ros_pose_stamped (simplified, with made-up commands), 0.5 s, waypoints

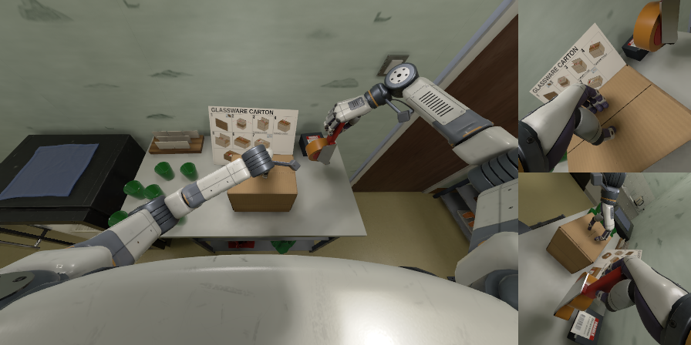R 595 -285 319, 16 5 -99, -12 99 3, 16, tips 18 35 123, 22 65 125, 3 67 126, -12 55 120, -28 61 109. L 496 -28 208, 0 -1 -100, -99 15 0, 39, tips 15 -18 124, 21 -72 125, 4 -73 125, -12 -76 122, -27 -78 109. Base. Head 0 57. Camera 119 0 777, 54 0 -84, 0 -100 0
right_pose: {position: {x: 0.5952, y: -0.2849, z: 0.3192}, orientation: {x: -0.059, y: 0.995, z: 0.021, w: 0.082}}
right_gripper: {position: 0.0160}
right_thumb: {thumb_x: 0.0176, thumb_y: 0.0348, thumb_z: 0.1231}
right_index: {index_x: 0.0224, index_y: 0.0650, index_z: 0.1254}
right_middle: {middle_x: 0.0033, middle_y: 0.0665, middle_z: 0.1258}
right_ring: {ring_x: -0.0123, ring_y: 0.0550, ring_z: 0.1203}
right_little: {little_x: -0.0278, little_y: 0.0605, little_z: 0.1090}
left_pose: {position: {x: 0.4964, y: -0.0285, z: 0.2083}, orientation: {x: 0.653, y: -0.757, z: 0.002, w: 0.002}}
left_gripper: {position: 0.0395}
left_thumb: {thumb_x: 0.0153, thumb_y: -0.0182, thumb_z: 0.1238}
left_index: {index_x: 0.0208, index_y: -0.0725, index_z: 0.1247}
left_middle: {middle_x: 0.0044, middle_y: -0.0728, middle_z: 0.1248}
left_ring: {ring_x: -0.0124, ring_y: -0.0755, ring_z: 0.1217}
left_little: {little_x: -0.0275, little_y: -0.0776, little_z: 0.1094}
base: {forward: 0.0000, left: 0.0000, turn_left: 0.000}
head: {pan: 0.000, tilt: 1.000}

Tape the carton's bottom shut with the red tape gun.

right_pose: {position: {x: 0.5778, y: -0.2073, z: 0.4214}, orientation: {x: -0.010, y: 0.999, z: 0.037, w: 0.017}}
right_gripper: {position: 0.0015}
right_thumb: {thumb_x: 0.0203, thumb_y: 0.0697, thumb_z: 0.1043}
right_index: {index_x: 0.0204, index_y: 0.0425, index_z: 0.1168}
right_middle: {middle_x: 0.0043, middle_y: 0.0498, middle_z: 0.1180}
right_ring: {ring_x: -0.0123, ring_y: 0.0554, ring_z: 0.1201}
right_little: {little_x: -0.0279, little_y: 0.0605, little_z: 0.1090}
left_pose: {position: {x: 0.4951, y: -0.0276, z: 0.2042}, orientation: {x: 0.654, y: -0.757, z: -0.001, w: 0.002}}
left_gripper: {position: 0.0431}
left_thumb: {thumb_x: 0.0151, thumb_y: -0.0165, thumb_z: 0.1243}
left_index: {index_x: 0.0209, index_y: -0.0738, index_z: 0.1255}
left_middle: {middle_x: 0.0044, middle_y: -0.0744, middle_z: 0.1254}
left_ring: {ring_x: -0.0126, ring_y: -0.0756, ring_z: 0.1217}
left_little: {little_x: -0.0274, little_y: -0.0778, little_z: 0.1094}
